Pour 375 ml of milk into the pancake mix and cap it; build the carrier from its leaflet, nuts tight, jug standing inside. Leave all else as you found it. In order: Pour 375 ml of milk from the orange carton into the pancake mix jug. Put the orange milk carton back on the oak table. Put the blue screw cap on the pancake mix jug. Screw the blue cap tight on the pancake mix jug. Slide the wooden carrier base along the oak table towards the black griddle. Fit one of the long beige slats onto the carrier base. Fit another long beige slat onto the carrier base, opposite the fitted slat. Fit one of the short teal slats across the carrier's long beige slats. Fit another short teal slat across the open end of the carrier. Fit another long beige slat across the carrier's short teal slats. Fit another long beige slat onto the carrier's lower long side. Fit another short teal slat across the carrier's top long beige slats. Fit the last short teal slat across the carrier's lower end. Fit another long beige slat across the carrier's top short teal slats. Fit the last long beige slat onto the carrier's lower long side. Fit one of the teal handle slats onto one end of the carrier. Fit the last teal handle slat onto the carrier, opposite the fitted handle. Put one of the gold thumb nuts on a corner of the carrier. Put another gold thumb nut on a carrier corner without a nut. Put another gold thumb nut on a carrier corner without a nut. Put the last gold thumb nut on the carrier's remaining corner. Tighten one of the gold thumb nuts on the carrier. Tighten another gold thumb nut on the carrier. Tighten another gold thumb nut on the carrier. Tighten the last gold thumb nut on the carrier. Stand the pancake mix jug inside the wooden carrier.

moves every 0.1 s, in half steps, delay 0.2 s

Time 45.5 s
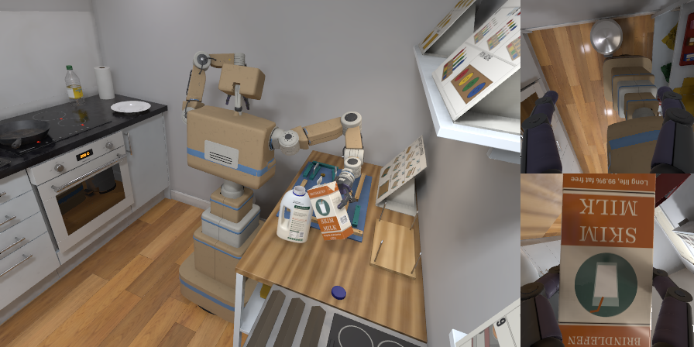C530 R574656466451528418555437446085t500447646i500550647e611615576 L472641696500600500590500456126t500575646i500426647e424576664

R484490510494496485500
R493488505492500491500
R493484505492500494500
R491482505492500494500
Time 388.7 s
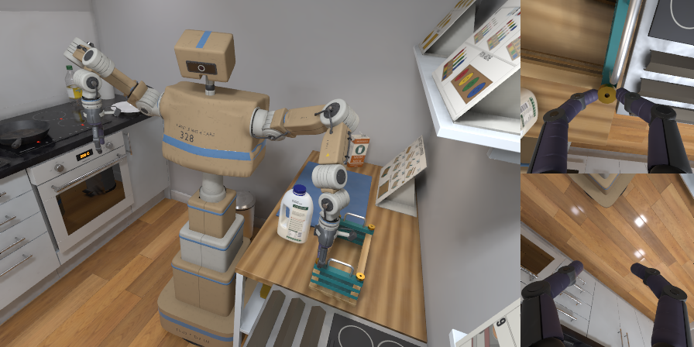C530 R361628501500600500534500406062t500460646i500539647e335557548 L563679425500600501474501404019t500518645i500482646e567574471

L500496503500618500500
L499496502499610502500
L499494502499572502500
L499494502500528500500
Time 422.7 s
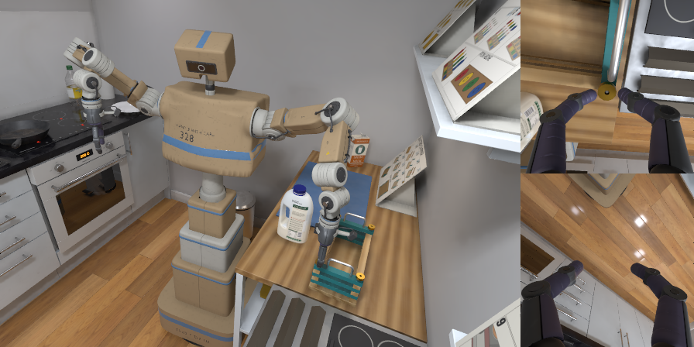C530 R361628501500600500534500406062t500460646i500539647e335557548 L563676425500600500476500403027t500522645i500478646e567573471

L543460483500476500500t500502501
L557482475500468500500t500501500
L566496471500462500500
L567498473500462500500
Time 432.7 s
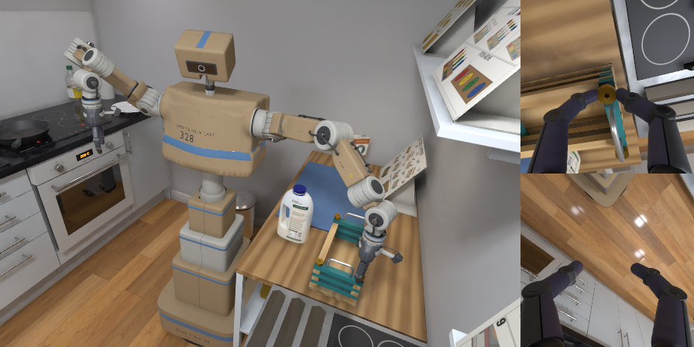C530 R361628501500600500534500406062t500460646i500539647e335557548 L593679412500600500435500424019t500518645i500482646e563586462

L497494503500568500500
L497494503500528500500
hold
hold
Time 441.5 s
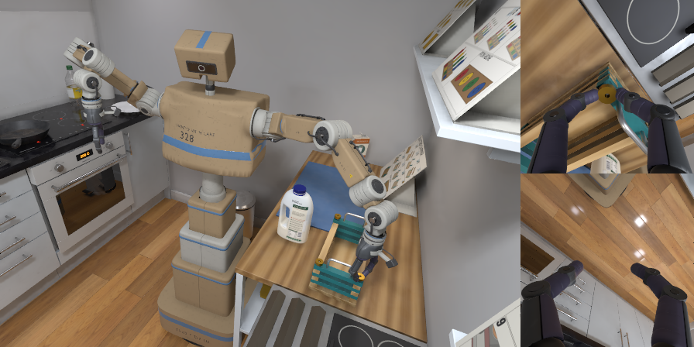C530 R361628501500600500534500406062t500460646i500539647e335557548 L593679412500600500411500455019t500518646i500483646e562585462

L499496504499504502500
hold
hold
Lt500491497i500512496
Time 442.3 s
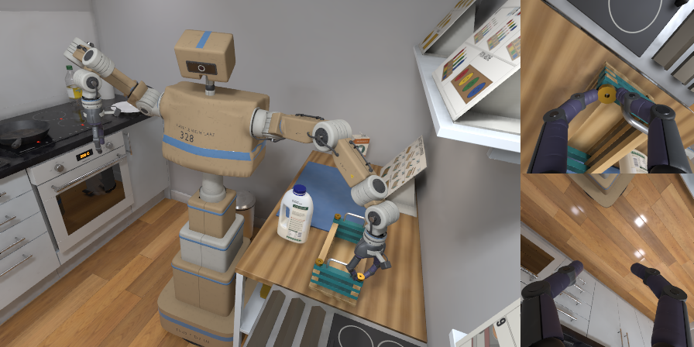C530 R361628501500600500534500406062t500460646i500539647e334557549 L593679412499600500405500470020t500519646i500482646e562585462

L497496503500378500500e508518499
L500496503500376500500
L499496504501384498500t500501500
L499496504501424498500i500499500
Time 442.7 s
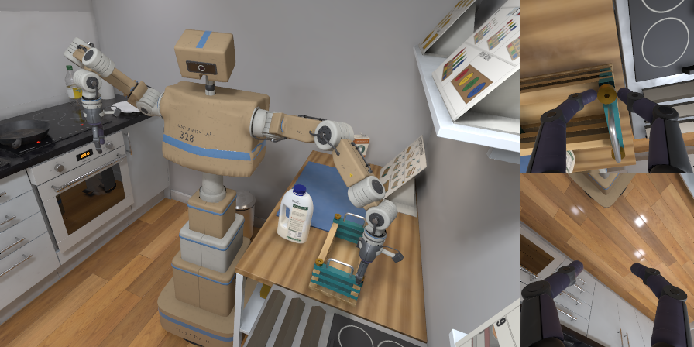C530 R361628501500600500534500406062t500460646i500539647e335557548 L593679412500600499458499409026t500522646i500479646e564586463

Lt500501500
L497496503500496500500
hold
L497496503500496500500t500495500i500504500
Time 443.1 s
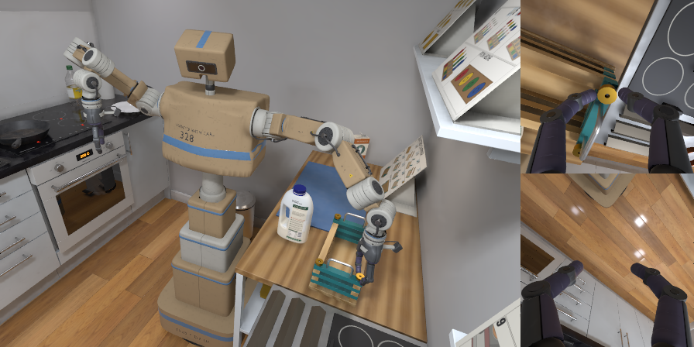C530 R361628501500600500534500406062t500460646i500539647e334557548 L593679412500600500502500400028t500523646i500478646e564588463

L499496504500468500500
L499496504500444500500t500495500i500504500
L499496504500456500500t500498499i500502499
L497496503500490500500t500494497i500508497
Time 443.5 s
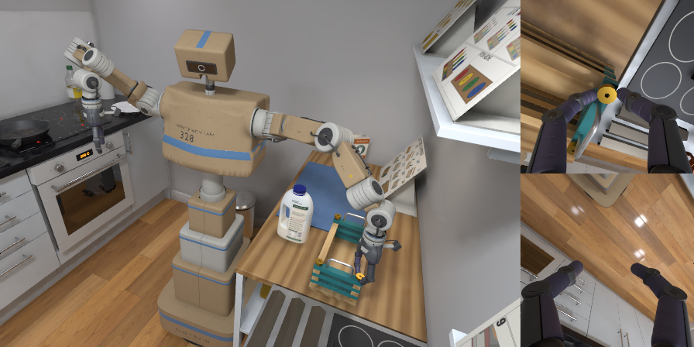C530 R361628501500600500534500406062t500460646i500539647e334557548 L593679412500600500516500401023t500520646i500480647e564589462

L497496503500542500500t500489496i500515495
L497496503500588500500t500488496i500517494
L497494503500610500500
L497494503500614500500t500488496
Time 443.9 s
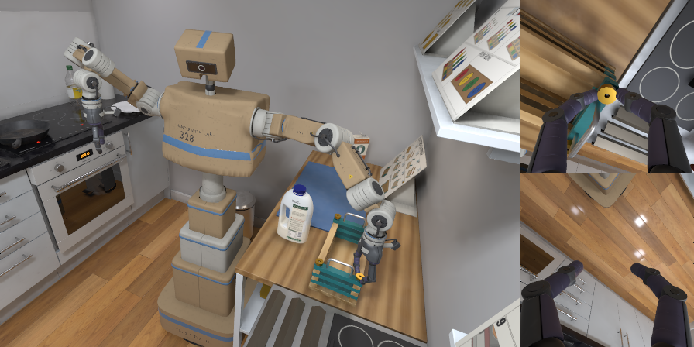C530 R361628501500600500534500406062t500460646i500539647e334557548 L593679412500600500510500400020t500518646i500482646e564589462

L499494504500614500500
L499494504499614502500
L499496504499614502500
L499496504499604502500
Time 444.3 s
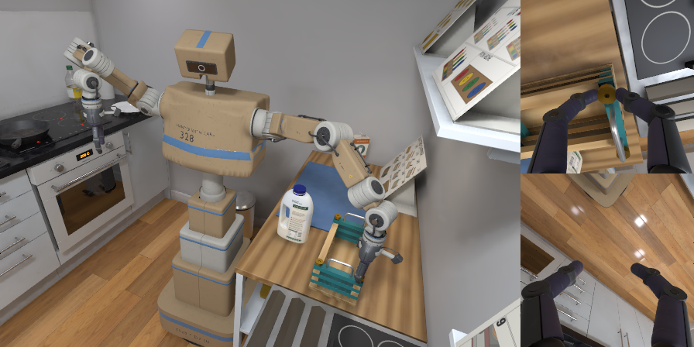C530 R361628501500600500534500406062t500460646i500539647e334557548 L593679412500600501434501425019t500518646i500482646e563586462

L499494504498568499500
L499494504498526499500
hold
hold
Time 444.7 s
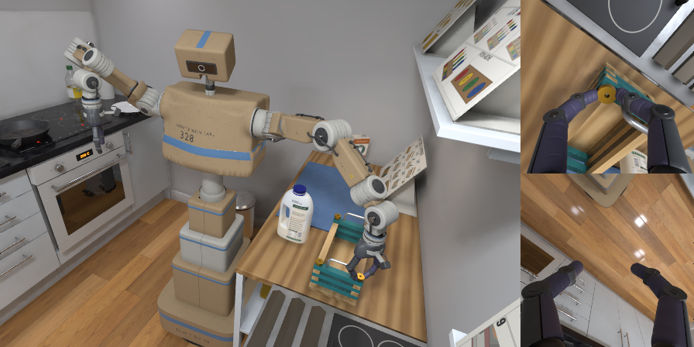C530 R361628501500600500534500406062t500460646i500539647e334557549 L593679412500600500403500475019t500518646i500482646e562585462

Lt500491497i500512496
L497496503500490500500t500497499i500504499
L497496503500448500500t500501500i500499500
L500496503500404500500t500503500i500497500
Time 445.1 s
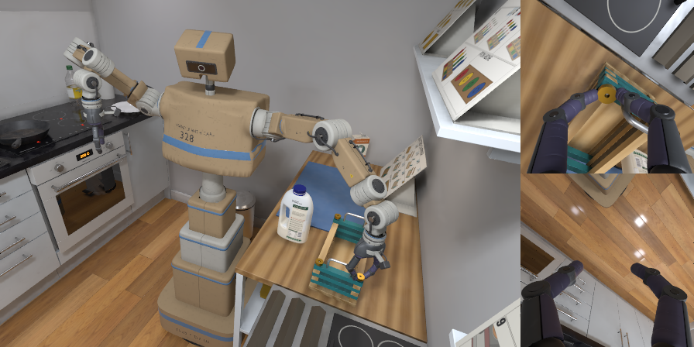C530 R361628501500600500534500406062t500460646i500539647e334557549 L593679412500600500403500475019t500518646i500482646e562584462

L500496503500382500500t500503500i500497500
L497496503500378500500
L497496503500376500500e508524499
L497496503500374500500t500501500
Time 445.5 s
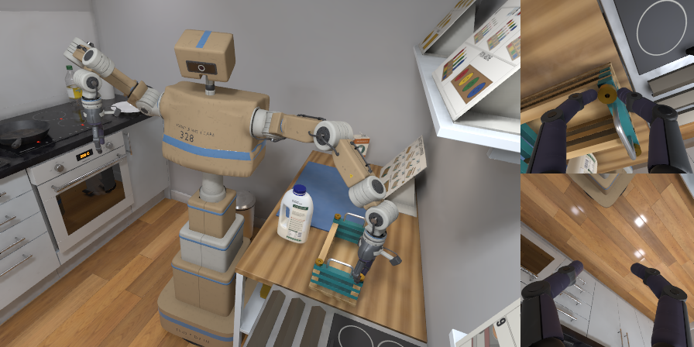C530 R361628501500600500534500406062t500460646i500539647e334557548 L593679412500600500438500421026t500521646i500479646e563586462

L499496504500378500500
L499496504501388498500t500501500
L497496503501426498500t500501500
Li500499500
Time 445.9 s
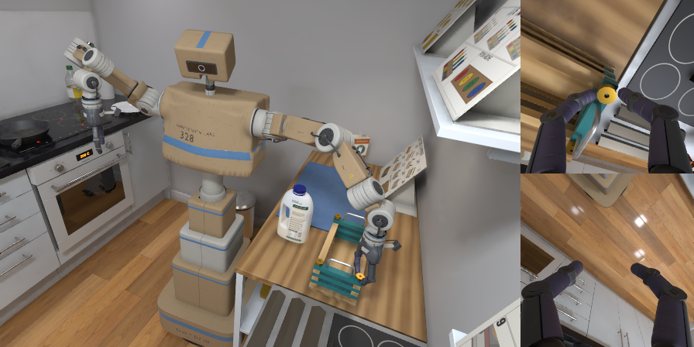C530 R361628501500600500534500406062t500460646i500539647e334557548 L593679412500600499523499403027t500522646i500478646e565589463

L497496503500496500500
hold
Lt500494500i500505500
L499494504500500500500i500505500
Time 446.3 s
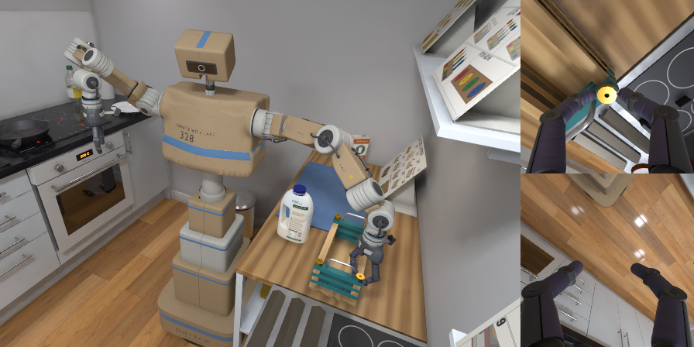C530 R361628501500600500534500406062t500460646i500539647e334557548 L593679412500600500544500410029t500523646i500478646e564591462

hold
Lt500500499i500505500
L497496503500510500500t500496498i500505498
L497496503500550500500t500491497i500511496
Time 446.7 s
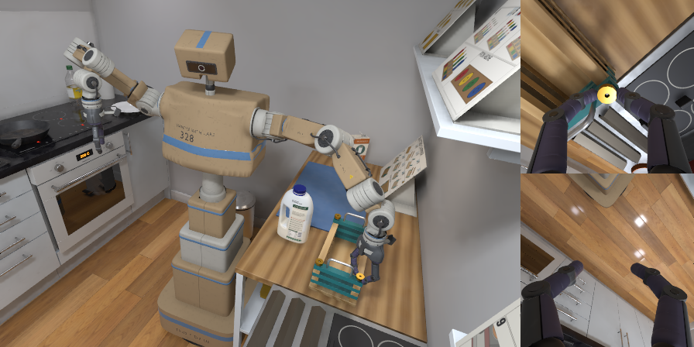C530 R361628501500600500534500406062t500460646i500539647e334557548 L593679412500600500544500410022t500519647i500481647e564591462

L497496503500594500500t500486495i500517493
L499496504500616500500
L499496504500622500500i500517493
L499494504499624502500
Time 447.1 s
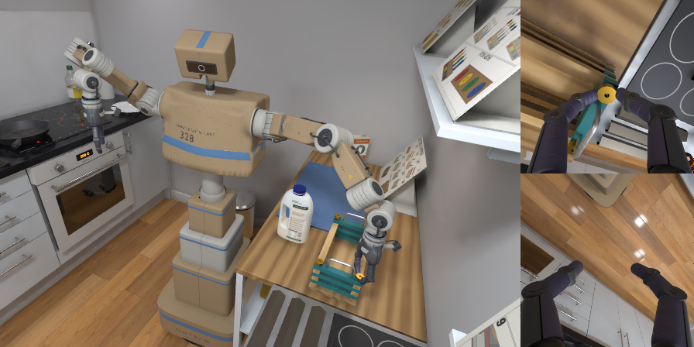C530 R361628501500600500534500406062t500460646i500539647e334557548 L593679412500600501501501400019t500518646i500482646e564589462

L499494504499624502500
L499496504497622500500
L499496504498614499500
L499494504500574500500
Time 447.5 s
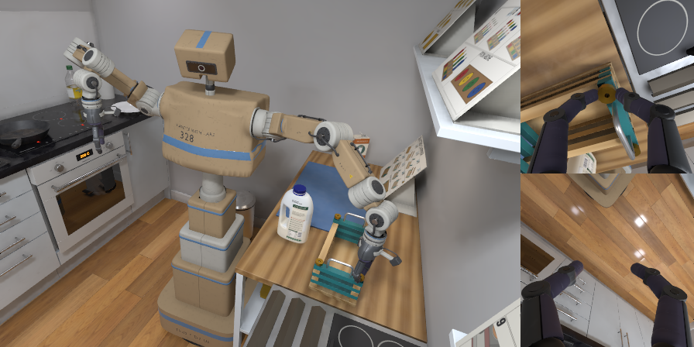C530 R361628501500600500534500406062t500460646i500539647e334557548 L593679412500600501424500435019t500518646i500482646e563586462

L499494502500530500500
hold
hold
hold
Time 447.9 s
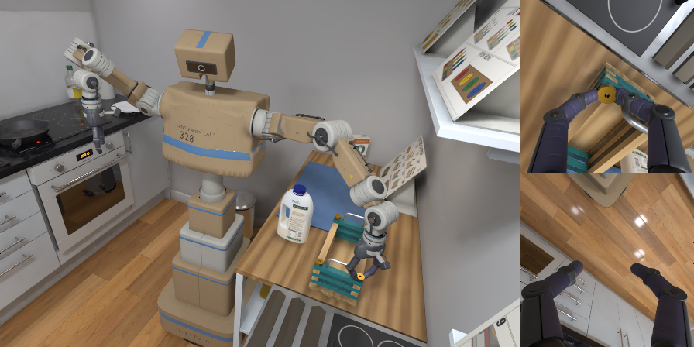C530 R361628501500600500534500406062t500460646i500539647e334557548 L593679412500600500403500475019t500518646i500482646e562585462

hold
hold
hold
hold
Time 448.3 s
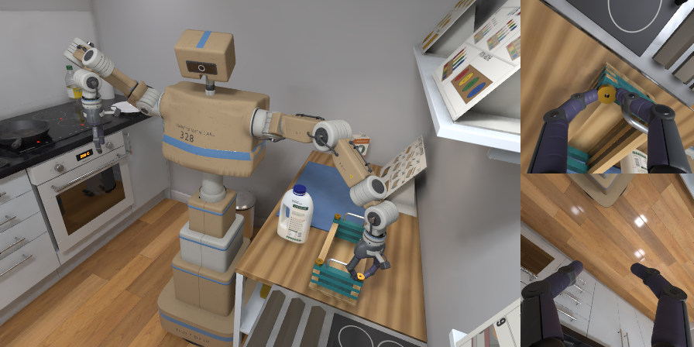C530 R361628501500600500534500406062t500460646i500539647e334557548 L593679412500600500403500475019t500518646i500482646e562585462

L500494503500498500500t500494498i500509497
L500494503500490500500t500499500i500501500
L499494502500450500500t500502500i500498500
L499494502500406500500t500503500i500496500
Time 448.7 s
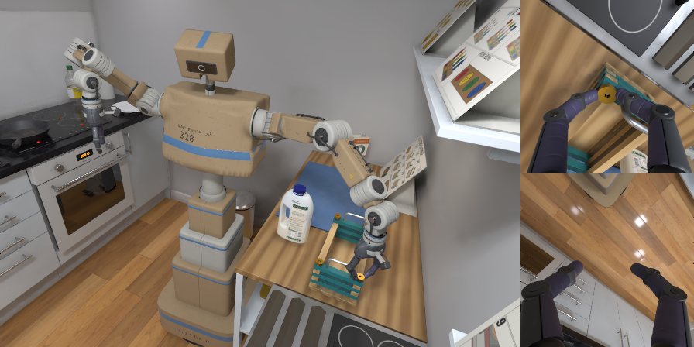C530 R361628501500600500534500406062t500460646i500539647e334557548 L593679412500600500404500473019t500518646i500482646e562585462

L499496504500382500500
L498496506500374500500
L496496505500376500500t500501500
L497496503501384498500t500501500
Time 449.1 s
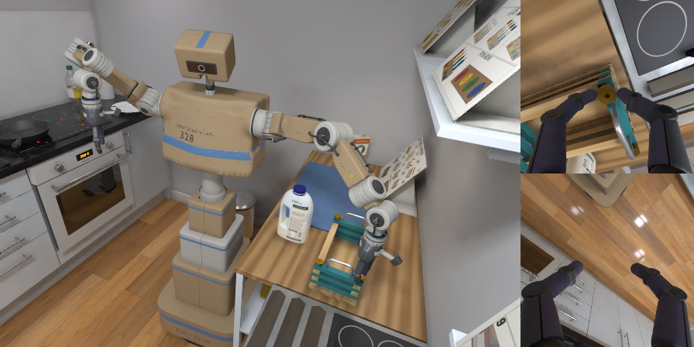C530 R361628501500600500534500406062t500460646i500539647e334557548 L593679412500600500440500420026t500521646i500479646e563586462

L499496504501426498500t500501500
L497496503i500499500
L497496503500496500500
hold
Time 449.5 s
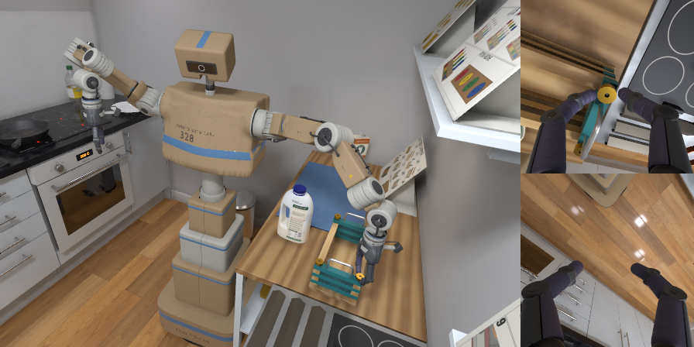C530 R361628501500600500534500406062t500460646i500539647e334557548 L593679412500600500502500400028t500522646i500478646e564588462

L497496503498496499500t500494500i500505500
L497498503498470499500i500505500
L499498504500446500500
L499498504500456500500t500498499
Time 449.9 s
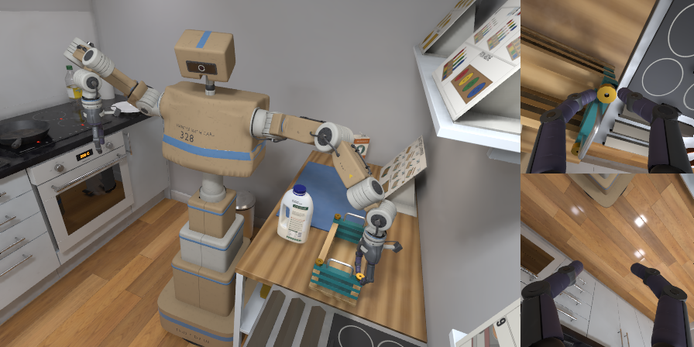C530 R361628501500600500534500406062t500460646i500539647e334557548 L593679412500600500506500400024t500520646i500479646e564588462

L499496504500490500500t500493497i500509497
L499496504500544500500t500489495i500515494
L499496504500586500500t500488495i500517493
L499494504500608500500t500487495i500517493
